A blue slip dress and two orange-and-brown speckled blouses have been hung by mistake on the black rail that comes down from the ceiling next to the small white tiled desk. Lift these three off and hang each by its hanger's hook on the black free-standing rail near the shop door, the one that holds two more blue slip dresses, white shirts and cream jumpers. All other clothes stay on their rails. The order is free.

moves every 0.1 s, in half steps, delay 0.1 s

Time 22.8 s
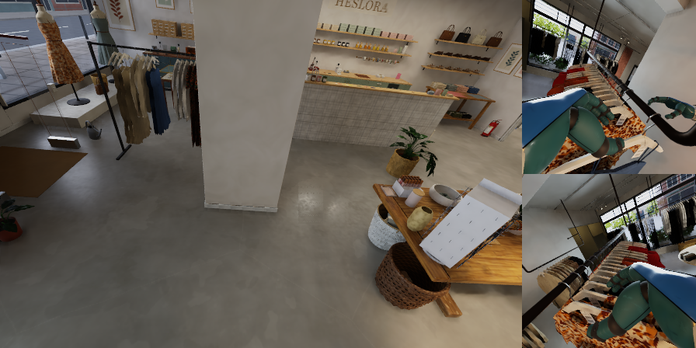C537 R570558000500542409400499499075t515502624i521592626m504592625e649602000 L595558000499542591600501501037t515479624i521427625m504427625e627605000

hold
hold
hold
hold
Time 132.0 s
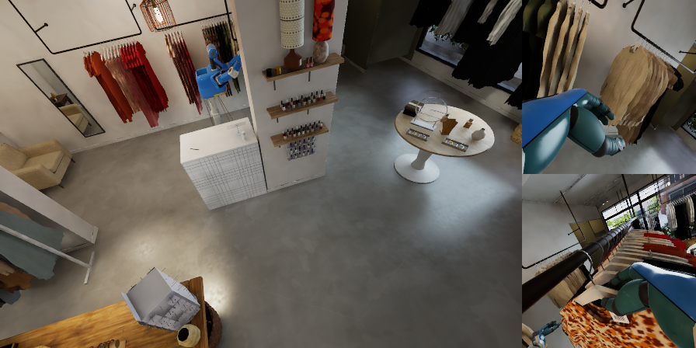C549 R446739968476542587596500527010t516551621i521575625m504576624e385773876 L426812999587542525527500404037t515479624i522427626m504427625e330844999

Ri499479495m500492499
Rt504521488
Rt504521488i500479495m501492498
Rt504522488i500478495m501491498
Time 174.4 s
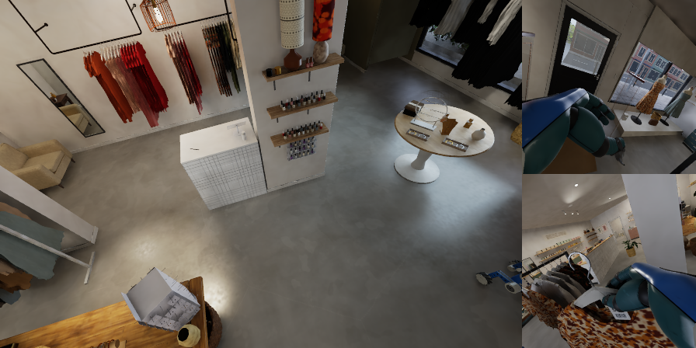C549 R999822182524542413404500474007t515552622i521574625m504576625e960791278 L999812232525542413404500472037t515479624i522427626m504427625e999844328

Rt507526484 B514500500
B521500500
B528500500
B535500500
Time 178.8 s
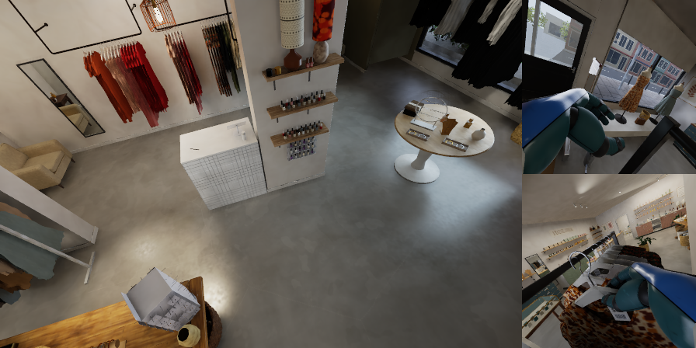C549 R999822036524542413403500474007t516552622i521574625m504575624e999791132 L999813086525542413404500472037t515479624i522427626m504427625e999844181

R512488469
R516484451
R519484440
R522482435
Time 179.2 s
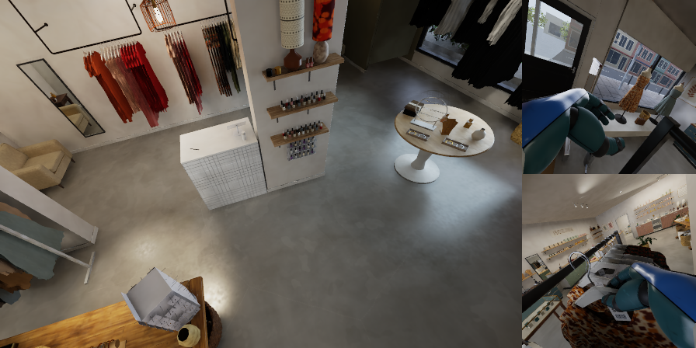C549 R999821028524542413403500474007t516552622i521574625m504575624e999791127 L999812086525542413404500472037t515479624i522427626m504427625e999844181

R520482435
R517484445
R514486456
R511490467
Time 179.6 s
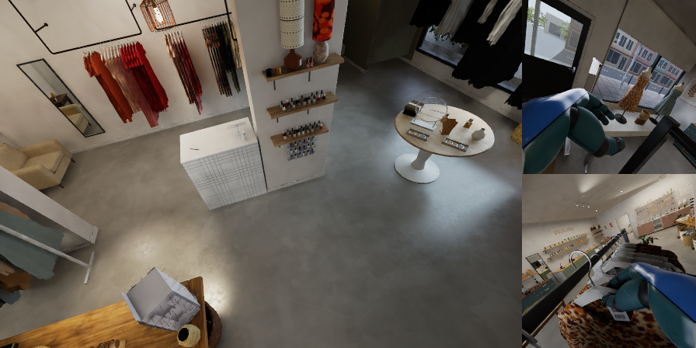C549 R999818014524543413404500474007t516552622i521574625m504575624e999793119 L999813085525542413404500472037t515479624i522427626m504427625e999844181

R509494474
R507502481
R504512486
R503518489
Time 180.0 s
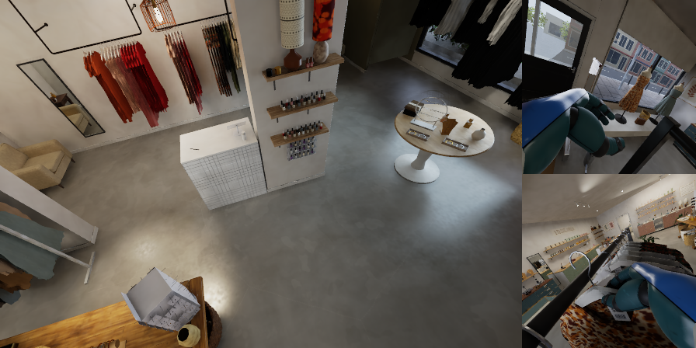C549 R999819008524542413404500474007t516552622i521574625m504575624e999794115 L999812086525542413404500472037t515479624i522427626m504427625e999844181

R503518489e517508487
R503516491e515504489
R504516493
R501520498
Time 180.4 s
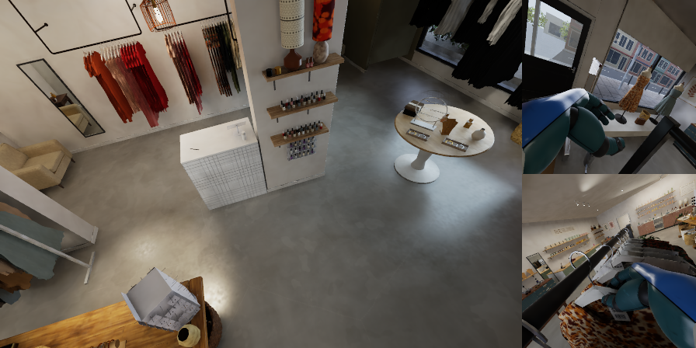C549 R999824004524542413403500474007t516552622i521574625m504575624e999796113 L999812086525542413404500472037t515479624i522427626m504427625e999844181

R499520502
R500516506
R500514506
hold
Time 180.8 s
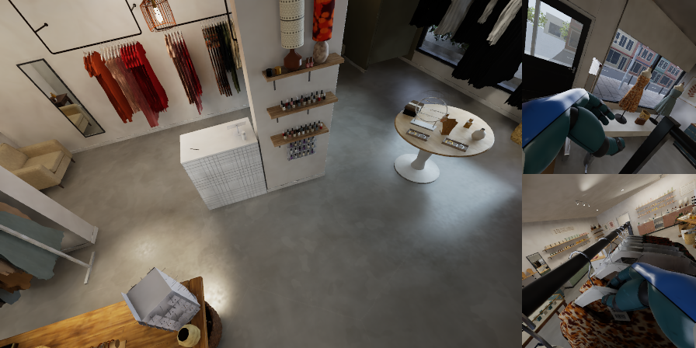C549 R999829004524542412403500474007t517552622i521574625m504575624e999798112 L999812086525542413404500472037t515479624i522427626m504427625e999844181

hold
R499496504
hold
Rt504520489i499482495m500493498
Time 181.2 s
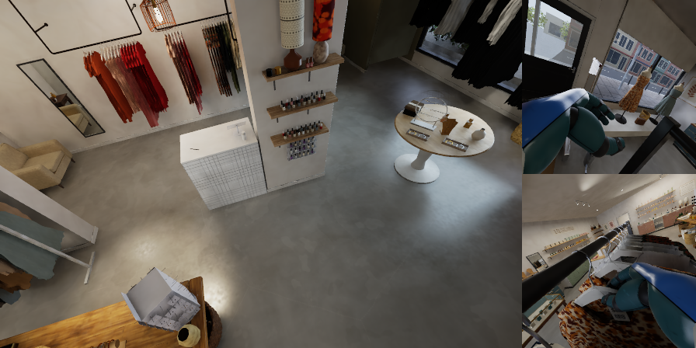C549 R999829004524542412403500474007t517552622i522574625m504575624e999798112 L999812086525542413404500472037t515479624i522427626m504427625e999844181

Rt501507497i500494499m500498500
Rt500499500i500501500m500501500
Rt500497500i500503500m500503500
Rt500495500i500504500m500505500
Rt500476501i500509500m500510500
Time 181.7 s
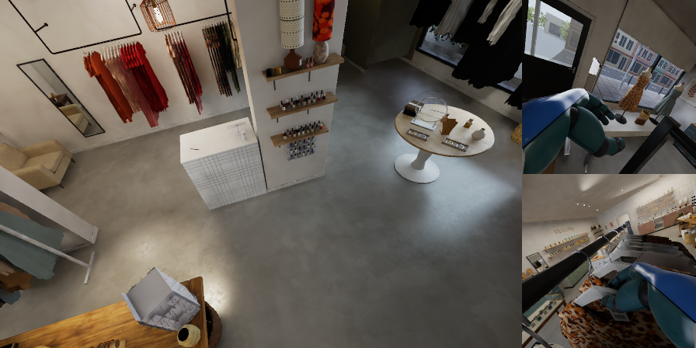C549 R999829004524542412404500474013t516549623i522577625m504578625e999798112 L999812086525542413404500472037t515479624i522427626m504427625e999844181

Rt499472501m500507500
Rt499478501i500501500m500501500
Ri499495500m500494501
Ri499491500m500491501
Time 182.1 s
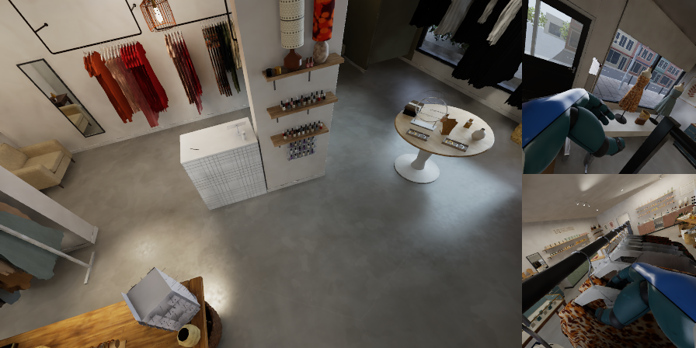C549 R999829004524542412403500474045t515523624i522583625m504584625e999798112 L999812086525542413404500472037t515479624i522427626m504427625e999844181

Ri500491500m500491500
Rm500493500
Ri500496500
Rt500499501
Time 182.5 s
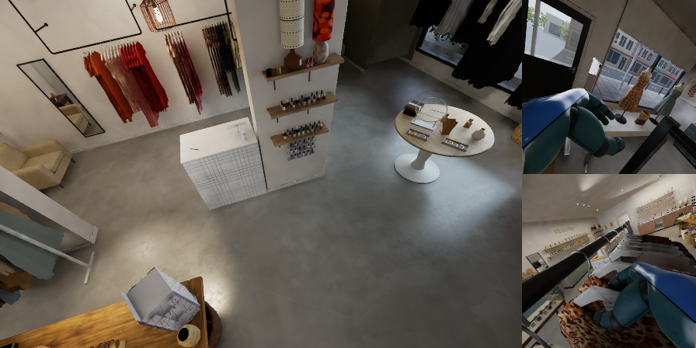C549 R999829004524542412403500474038t515522624i521574626m504575625e999798112 L999812086525542413404500472037t515479624i522427626m504427625e999844181

hold
R500496506t500499500
R499492511
R495486518
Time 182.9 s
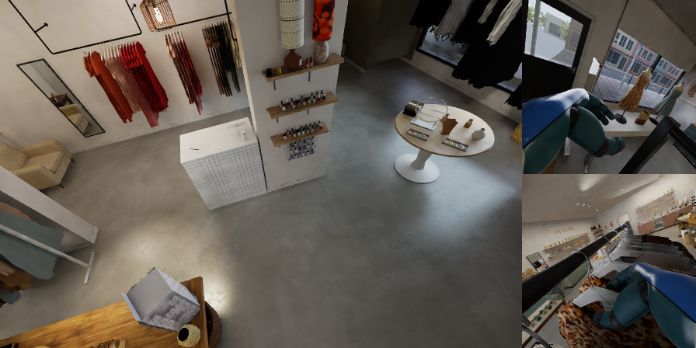C549 R999829005524542412403500474038t515521625i521573626m504573626e999798113 L999812086525542413404500472037t515479624i522427626m504427625e999844181

R492476530
R489468545
R483460562
R479452575
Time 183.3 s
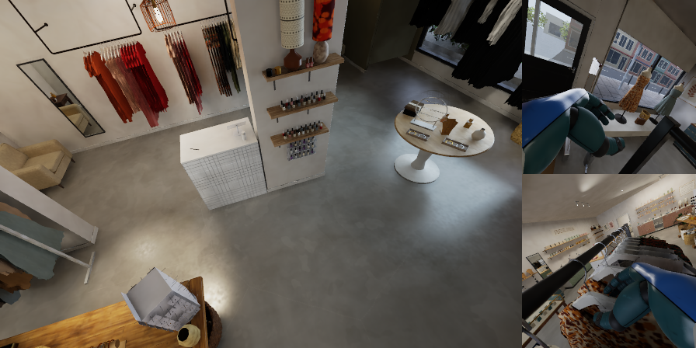C549 R999824011524542412404500474038t515520624i521573626m504573626e999795118 L999813086525542413404500472037t515479624i522427626m504427625e999844181

R476444587
R476442591
R475446589
R480452577
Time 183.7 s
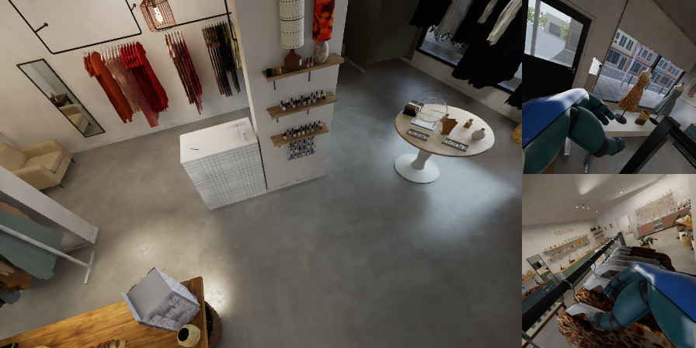C549 R999815027524542412404499474038t515520624i521573626m504573626e999790126 L999812086525542413404500472037t515479624i522427626m504427625e999844181

R484464557
R492478534
hold
R499496502
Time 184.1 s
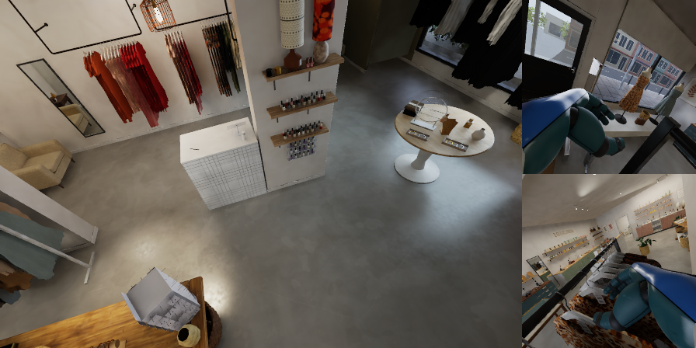C549 R999807039524542412404500474038t515520624i521573626m504573626e999787135 L999812086525542413404500472037t515479624i522427626m504427625e999844181

R500498500
hold
hold
hold
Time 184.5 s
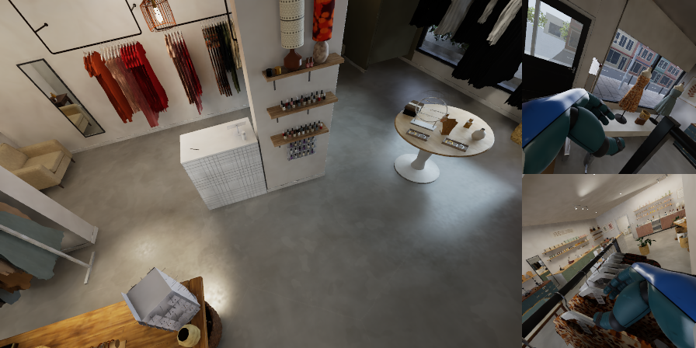C549 R999808039524542412403500474038t515520624i521573626m504573626e999787135 L999813086525542413404500472037t515479624i522427626m504427625e999844181

hold
hold
hold
hold
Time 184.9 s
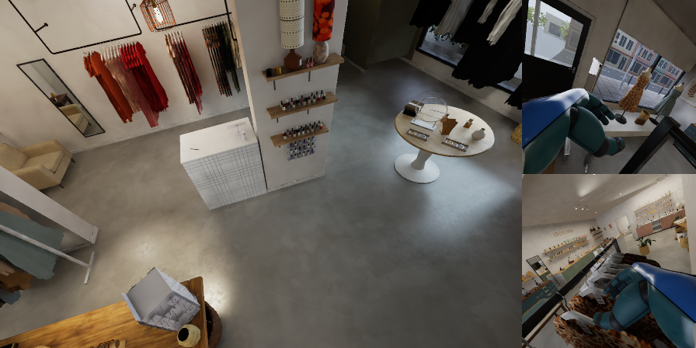C549 R999807039524542412403500474038t515520624i521573626m504573626e999787135 L999812086525542413404500472037t515479624i522427626m504427625e999844181

hold
hold
hold
hold
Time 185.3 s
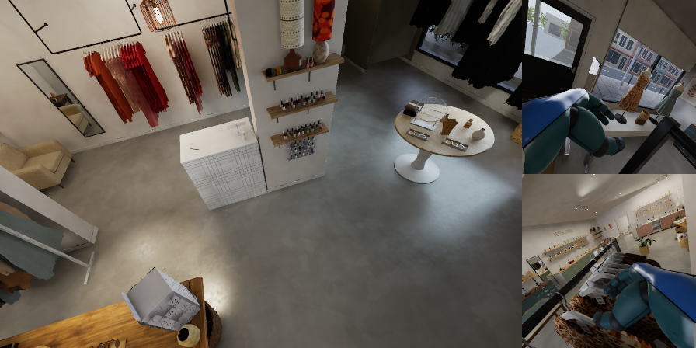C549 R999807039524542412403500474038t515520624i521573626m504573626e999787135 L999812086525542413404500472037t515479624i522427626m504427625e999844181

hold
hold
hold
hold
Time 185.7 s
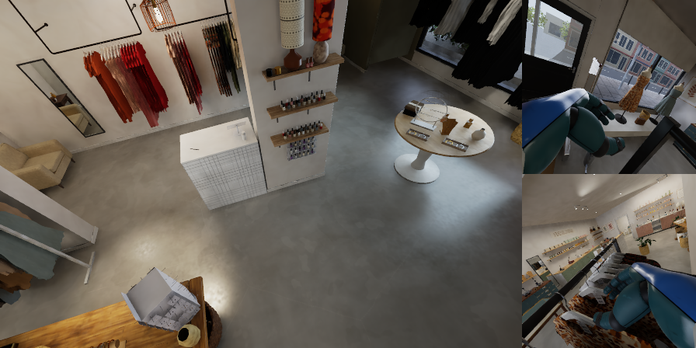C549 R999807039524542412403500474038t515520624i521573626m504573626e999787135 L999812086525542413404500472037t515479624i522427626m504427625e999844181

done
